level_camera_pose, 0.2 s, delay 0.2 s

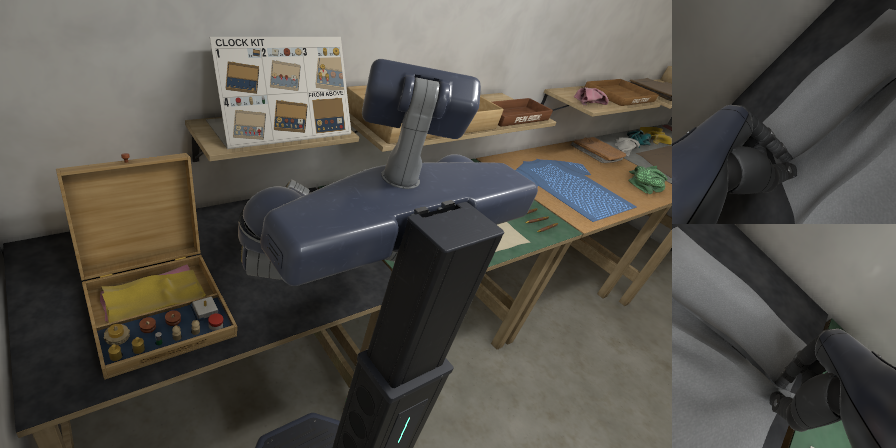R 152 982 1394, 0 100 -1, -60 1 80, 0, tips 16 38 123, 16 55 124, 7 45 63, -10 43 56, -22 42 51. L -33 980 1293, 0 100 0, 38 0 -92, 0, tips 15 -44 125, 16 -58 126, 7 -44 67, -9 -40 59, -21 -39 53. Base. Camera 996, 9 59 80, 99 -15 0
R538745599500600499440501580000t500500500i500500500m500500500r500500500l500500500 L492745573500600500538500408000t500500500i500500500m500500500r500500500l500500500 B500500500

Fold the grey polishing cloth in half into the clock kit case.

R538743599t501506498i501494498m500500501 L492743573500600499538499408000t501488496i502513496m500499496r499499499l500499499
